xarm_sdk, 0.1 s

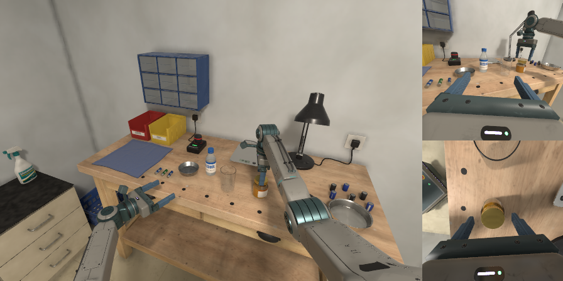R 735 -514 108, 1 0 -100, 86 -51 0, 85. L 798 -103 115, 38 -93 0, -93 -38 0, 100. Camera 141 -37 676, 82 -33 -47, -38 -93 0
right.set_servo_cartesian([735.5, -513.9, 107.8, 179.7, -0.4, 59.5])
right.set_gripper_position(658)
left.set_servo_cartesian([797.7, -103.1, 115.2, 39.6, -89.9, 72.5])
left.set_gripper_position(774)

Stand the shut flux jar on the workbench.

right.set_servo_cartesian([735.2, -514.3, 145.8, 179.8, -0.4, 59.5])
left.set_servo_cartesian([797.5, -103.1, 115.3, 29.7, -89.9, 82.4])
